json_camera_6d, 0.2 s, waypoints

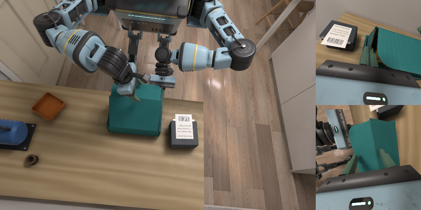R -79 -55 761, 27 35 90, -9 94 -34, 65. L 9 -6 840, -9 100 4, -99 -9 -8, 2. Base. Camera 888, 8 -40 -92
{"right": {"position": [-0.079, -0.055, 0.761], "rotation": [0.958, -0.016, -0.287, -0.086, 0.937, -0.339], "gripper": 0.065}, "left": {"position": [0.009, -0.006, 0.840], "rotation": [0.077, 0.043, -0.996, -0.993, -0.087, -0.080], "gripper": 0.002}, "base": [0.000, 0.000, 0.000]}

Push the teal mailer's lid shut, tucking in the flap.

{"right": {"position": [-0.080, -0.050, 0.772], "rotation": [0.957, -0.014, -0.289, -0.082, 0.944, -0.318], "gripper": 0.065}, "left": {"position": [0.009, -0.005, 0.842], "rotation": [0.069, 0.059, -0.996, -0.994, -0.083, -0.074], "gripper": 0.001}, "base": [0.000, 0.000, 0.000]}
